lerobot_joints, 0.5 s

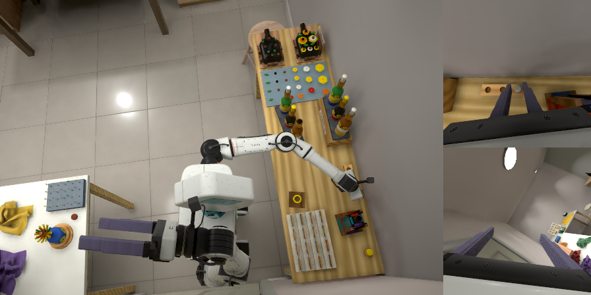R joints 156 -3 -15 31 10 69 -120, -105 -147 1023, -97 8 24, -20 36 -91, 128. L joints 91 10 -107 49 -102 64 60, 715 135 91, 44 11 -89, 24 -97 0, 31. Torso joints 310. Base. Camera 224 -209 1694, -10 33 -94, 99 0 -10
{"right_j1.pos": 156.1, "right_j2.pos": -3.3, "right_j3.pos": -14.8, "right_j4.pos": 30.9, "right_j5.pos": 9.9, "right_j6.pos": 69.2, "right_j7.pos": -120.5, "right_grip.pos": 100, "left_j1.pos": 91.4, "left_j2.pos": 9.6, "left_j3.pos": -106.5, "left_j4.pos": 49.2, "left_j5.pos": -101.5, "left_j6.pos": 63.5, "left_j7.pos": 59.6, "left_grip.pos": 24, "t1.pos": 310.5, "forward.pos": 0.0, "left.pos": 0.0, "turn_left.pos": 0.0}

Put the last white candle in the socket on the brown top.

{"right_j1.pos": 156.1, "right_j2.pos": -3.2, "right_j3.pos": -14.8, "right_j4.pos": 31.0, "right_j5.pos": 9.9, "right_j6.pos": 69.1, "right_j7.pos": -120.5, "right_grip.pos": 100, "left_j1.pos": 90.3, "left_j2.pos": 9.8, "left_j3.pos": -107.0, "left_j4.pos": 49.4, "left_j5.pos": -102.4, "left_j6.pos": 62.2, "left_j7.pos": 60.3, "left_grip.pos": 24, "t1.pos": 310.5, "forward.pos": 0.0, "left.pos": 0.0, "turn_left.pos": 0.0}
